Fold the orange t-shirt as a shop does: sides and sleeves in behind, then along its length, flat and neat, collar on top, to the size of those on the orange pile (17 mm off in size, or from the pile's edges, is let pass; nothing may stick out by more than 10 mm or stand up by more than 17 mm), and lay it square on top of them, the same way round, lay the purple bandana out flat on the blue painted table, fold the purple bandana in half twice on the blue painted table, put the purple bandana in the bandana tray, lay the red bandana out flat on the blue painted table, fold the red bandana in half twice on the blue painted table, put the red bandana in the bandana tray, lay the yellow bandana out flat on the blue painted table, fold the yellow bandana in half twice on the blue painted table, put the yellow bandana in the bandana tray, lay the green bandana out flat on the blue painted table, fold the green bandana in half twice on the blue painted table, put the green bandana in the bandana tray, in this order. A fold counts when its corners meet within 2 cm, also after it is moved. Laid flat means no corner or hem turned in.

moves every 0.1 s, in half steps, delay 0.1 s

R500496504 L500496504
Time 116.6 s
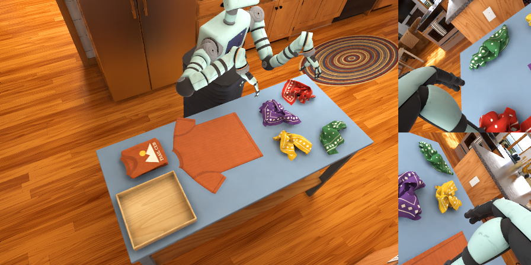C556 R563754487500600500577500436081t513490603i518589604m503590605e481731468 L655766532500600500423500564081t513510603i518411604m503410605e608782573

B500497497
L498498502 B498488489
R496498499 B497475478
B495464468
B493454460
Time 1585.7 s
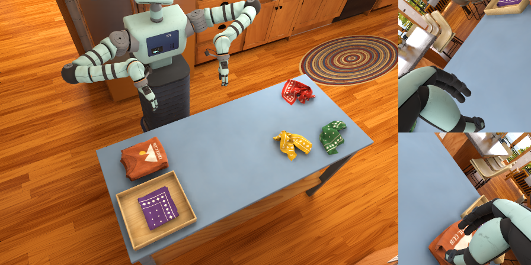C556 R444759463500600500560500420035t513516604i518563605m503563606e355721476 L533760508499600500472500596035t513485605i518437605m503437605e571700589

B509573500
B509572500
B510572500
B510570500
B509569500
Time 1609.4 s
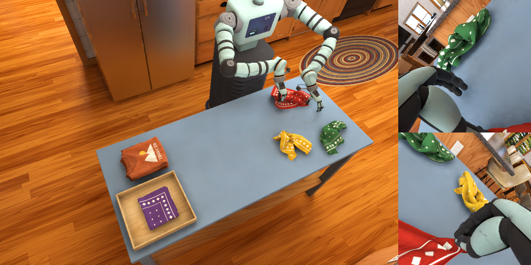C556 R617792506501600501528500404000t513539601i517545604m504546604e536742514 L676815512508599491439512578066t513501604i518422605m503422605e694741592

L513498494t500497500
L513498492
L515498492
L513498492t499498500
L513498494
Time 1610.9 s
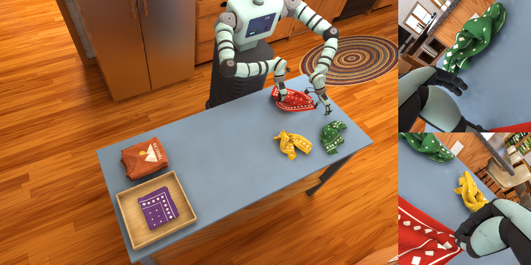C556 R617792506501600501528500404000t513539601i517545604m504546604e536742514 L687815506508599491439512578066t512501605i518422605m503422605e693741591

L504498498
L502498500
hold
L500498502t501498499
hold
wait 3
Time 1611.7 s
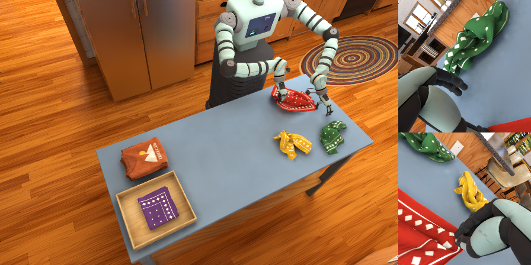C556 R617792506500600501528501404000t513539601i517545604m504546604e536742514 L688815505508599490439512578063t513498604i518422605m503422605e693741591

Lt500500501
Lt500501501
L498496502t500495501i500503500m500503500
L498494502t500489500i500509500m500508500
L500490502i500513500m500512500
L500486500t499490500i500512500m500512500
L498486502t499500500i500501500m500501500
L495490507500502500500t500493499i500504499m500502499
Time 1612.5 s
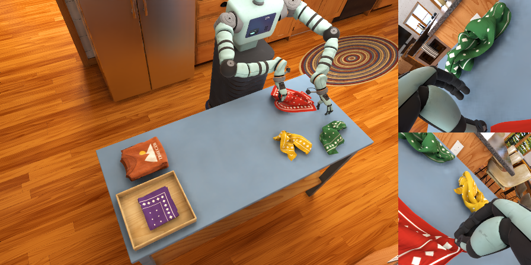C556 R617792506500600501528501404000t513539601i517545604m504546604e536742514 L688814505508599490439512578042t513488605i518434605m503433606e693740591

L493496509500504502500t500498500i500504500m500504500
L488498514502506502500t500496500m500505500
L482498518504510503500t500498500m500505500
L481498523506512503500t500492499i500504500m500502500
L479498527506512503500t500499500i499500500
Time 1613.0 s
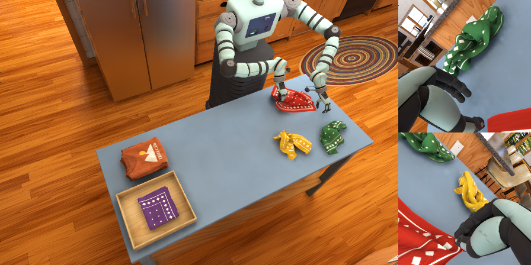C556 R617792506500600501528501404000t513539601i517545604m504546604e536742514 L686813507506599492443510581033t513484605i518439605m503437605e695739593

L477498527506512503500i500499500
L477498527507512505500
L479498523505510505500i500499500
L480500521504508503500
L486500516504508501500
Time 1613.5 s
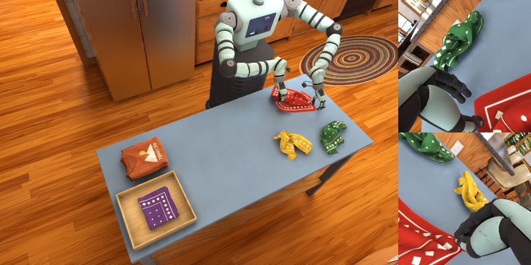C556 R617792506500600501528501404000t513539601i517545604m504546604e536742514 L680814514502600497452504587031t513482604i518438605m503438605e698738596

L491500511502506502500
L495502507
L496502502
L498504502
L498504502e495500493
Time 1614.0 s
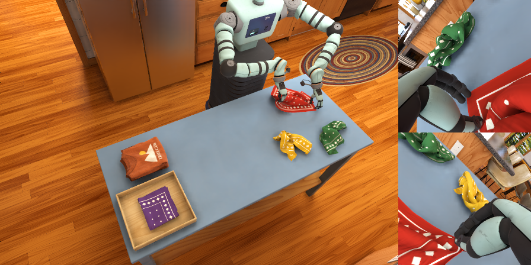C556 R617792506500600501528501404000t513539601i517545604m504546604e536742514 L678815516500600499455501589032t513483605i518438605m503438605e699738597

L498504502
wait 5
L500500502
hold
Lt500501500
hold
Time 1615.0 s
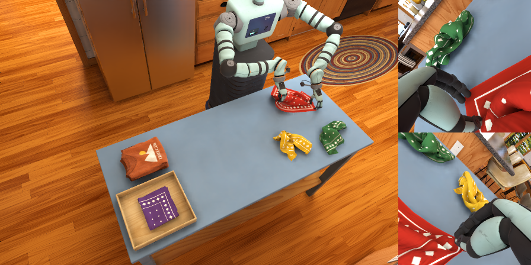C556 R617792506500600501528501404000t513539601i517545604m504546604e536742514 L678816516500600499455501589032t513483604i518438605m503438605e698738597

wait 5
L498494502t500499500i500501500m500501500
L498490500t500494499i500504499m500502499
L500488500t500498500i500501500m500501500
L500488500t500493499i500504499m500502499
L500492498500502500500t500500501i500500501m500500501
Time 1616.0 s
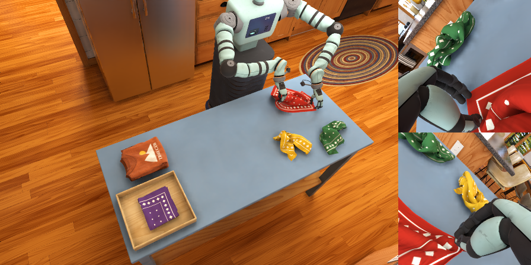C556 R617792506500600501528501404000t513539601i517545604m504546604e536742514 L678815516500600499455501589027t513480604i518441605m504440605e699737597

L501496496500504500500t500502500
L503498494500504500500i500498501
L503498494500504498500t500503500
L500502498
L498504502500502500500
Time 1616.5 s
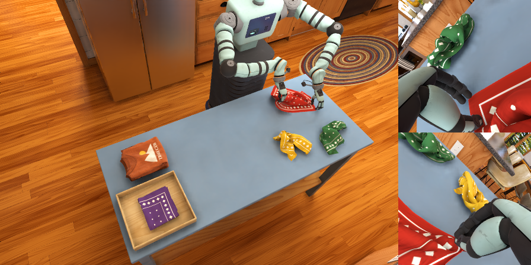C556 R617792506500600501528501404000t513539601i517545604m504546604e536742514 L679815514501600499458501591028t513481604i518440606m503440606e698737596

L500504502
L500504502
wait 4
Li500500499
L498500502
hold
hold
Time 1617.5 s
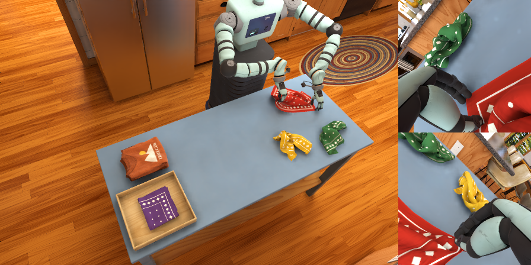C556 R617792506500600501528501404000t513539601i517545604m504546604e536742514 L679816515501600499459501591029t512481604i517440605m503440606e698738596

Li500500501
Lt501500501
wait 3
Lt501501500
hold
hold
Lt501499500i500502500m500503500
Lt501496499i500504499m500502499
Lt501492499i500506499m500503499
Lt501490498i500506499m500503499
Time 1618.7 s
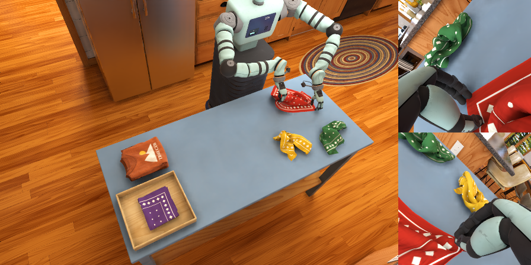C556 R617792506500600501528501404000t513539601i517545604m504546604e536742514 L679816515501600499459501591026t512480605i517441606m504441606e698738596

Lt501490498i500506499m500503499
Lt501492498i500505499m500503499
Lt500494499i500504499m500503500
Lt500496499i500503499m500503500
L498500502
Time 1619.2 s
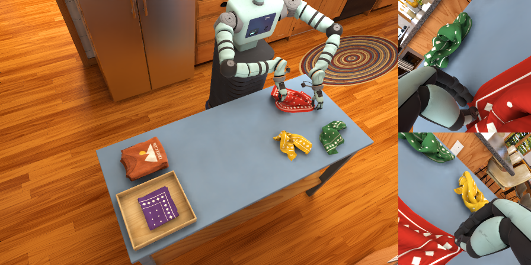C556 R617792506500600501528501404000t513539601i517545604m504546604e536742514 L679817514501600499459501591009t514469602i517449604m504445604e698738596

Lt500497500i500503500m500502500
Lt500499500i500502500
Lt500500501i500501500
L500502502t500501500m500501500
Lt499503501i500499501
Lt499503501m500500501
Lt499504502i500498501
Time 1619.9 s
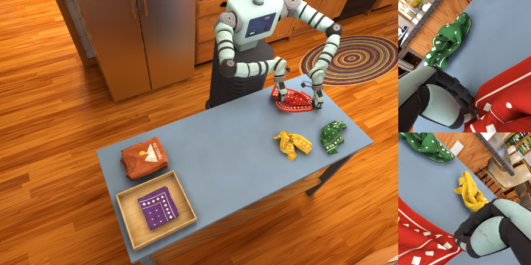C556 R616792506501600501528500404000t513539601i517545604m504546604e536742514 L679817514501600499459501591005t513468603i517452604m504449604e698738596

Lt500501500i500499500
Lt500501500
Lt500498500i500502500m500502500
Lt500494498i500504499m500503499
hold
Li500504499
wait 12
L498498502t501490497i499507498m500503499
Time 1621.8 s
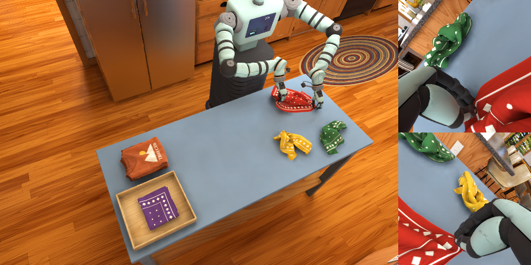C556 R617792506500600501528501404000t513539601i517545604m504546604e536742514 L679817514501600499459502591001t513466602i518453604m504451604e698738596

Lt501487495i499509496m500504498
L498494502t501487495
L498490502t502487494i500509496m500505498
L498486502m500504499
L498484502
